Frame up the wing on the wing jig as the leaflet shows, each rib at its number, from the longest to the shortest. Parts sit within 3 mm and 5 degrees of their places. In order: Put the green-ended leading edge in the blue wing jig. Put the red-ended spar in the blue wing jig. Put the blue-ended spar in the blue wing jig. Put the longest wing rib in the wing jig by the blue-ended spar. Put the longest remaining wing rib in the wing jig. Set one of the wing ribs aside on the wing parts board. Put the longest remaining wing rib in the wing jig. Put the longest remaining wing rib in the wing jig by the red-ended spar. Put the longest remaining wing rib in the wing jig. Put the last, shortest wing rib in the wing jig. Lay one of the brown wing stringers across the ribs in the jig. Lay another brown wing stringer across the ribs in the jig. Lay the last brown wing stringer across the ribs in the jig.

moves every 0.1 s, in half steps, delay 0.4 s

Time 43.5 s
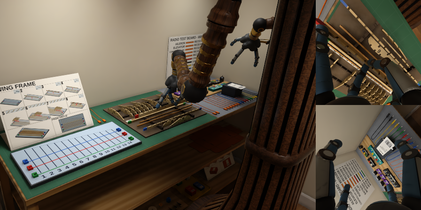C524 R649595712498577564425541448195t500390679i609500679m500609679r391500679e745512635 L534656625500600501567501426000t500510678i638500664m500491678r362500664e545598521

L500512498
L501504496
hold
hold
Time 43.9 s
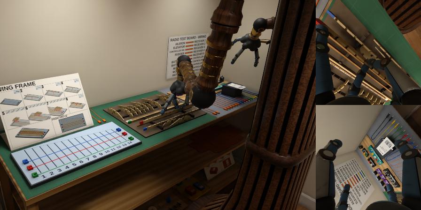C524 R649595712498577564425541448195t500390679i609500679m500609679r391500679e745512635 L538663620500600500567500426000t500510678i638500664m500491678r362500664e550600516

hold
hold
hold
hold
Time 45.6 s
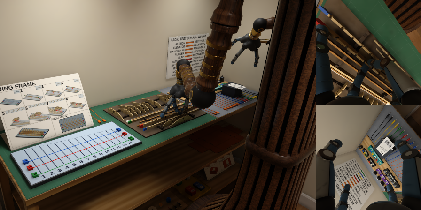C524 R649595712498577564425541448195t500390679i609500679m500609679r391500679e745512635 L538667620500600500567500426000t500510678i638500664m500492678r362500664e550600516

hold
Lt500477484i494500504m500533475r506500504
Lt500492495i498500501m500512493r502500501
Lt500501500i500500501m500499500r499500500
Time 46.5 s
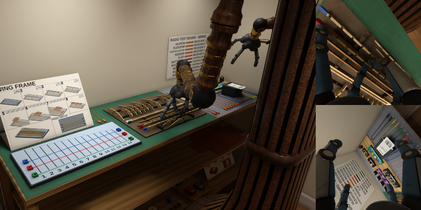C524 R649595712498577564425541448195t500390679i609500679m500609679r391500679e745512635 L538668620500600500567500426003t500512679i639500664m500490679r361500663e550600516

Li499500501
L500498498r504500503
L502496498t500499500r504500502
L502494498r503500502
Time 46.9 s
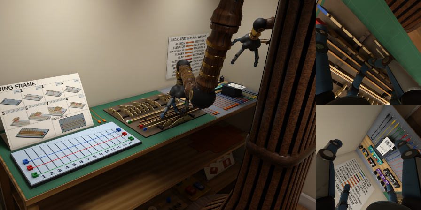C524 R649595712498577564425541448195t500390679i609500679m500609679r391500679e745512635 L538668620500600500567500426007t500514678i639500663m500487678r363500665e550600516

L502490498r501500500
L502480498r495500496
L498470498r492500494
L481458508t500501501i503500498m500498501r485500489
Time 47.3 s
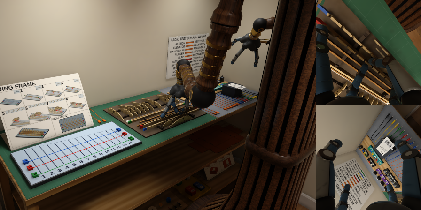C524 R649595712498577564425541448195t500390679i609500679m500609679r391500679e745512635 L538667620499600500567500426008t500514678i638500664m500487678r368500669e550600517

L460454521i505500496r488500491
L431468538t500501501i506500495r492500494
L407486551t500501500r495500496e423472558
L403496552t500501500i503500497m500499500r495500495
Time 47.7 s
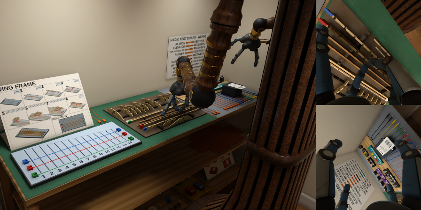C524 R649595712498577564425541448195t500390679i609500679m500609679r391500679e745512635 L536661621500600500567501426008t500514678i639500664m500487678r367500668e549600518

L412500546i502500498
L438508534r496500496
L462516521
L483516508r495500496
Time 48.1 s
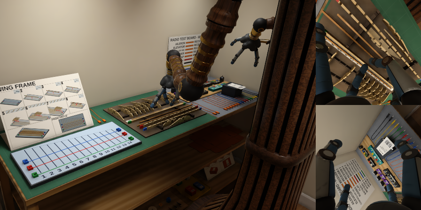C524 R649595712498577564425541448195t500390679i609500679m500609679r391500679e745512635 L518657631500600500567500426010t500515678i644500659m500485679r358500661e535594529

L496512499r495500496
L499506496
hold
hold
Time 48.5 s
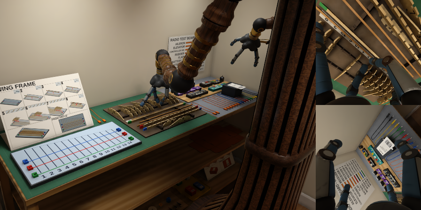C524 R649595712498577564425541448195t500390679i609500679m500609679r391500679e746512635 L508660637500600500567500426011t500516679i645500658m500484679r358500661e528590535

L495510497
L491520496
L493528495
L497530497
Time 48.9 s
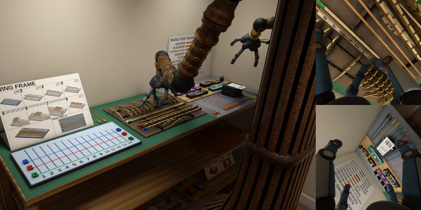C524 R649595712498577564425541448195t500390679i609500679m500609679r391500679e745512635 L508661637500600500567500426011t500516679i645500658m500485679r355500659e529591534

L500526498
L500518498
L500512498
L500508498
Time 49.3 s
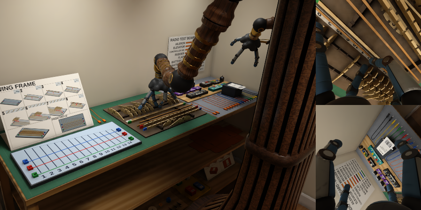C524 R649595712498577564425541448195t500390679i609500679m500609679r391500679e745512635 L507667637500600500567500426011t500516679i645500658m500485679r355500659e529590535

L498506498
L496506501t500501501
L495506503
L493506506
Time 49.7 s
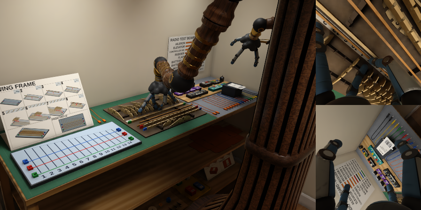C524 R649595712498577564425541448195t500390679i609500679m500609679r391500679e745512635 L507670637500600500567500426011t500515678i645500658m500485679r355500659e529590535

L491508506
L491508506
hold
Lt500496499
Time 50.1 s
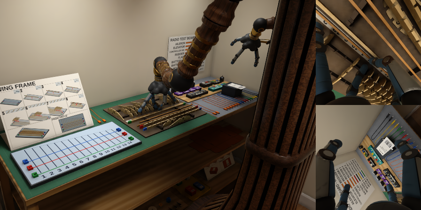C524 R649595712498577564425541448195t500390679i609500679m500609679r391500679e745512635 L506670638500600500567499426013t500517679i645500658m500485679r355500659e528589536

L496504501t500495498
L498494500t500494498
L500480498t500495498
L503468495t500499499
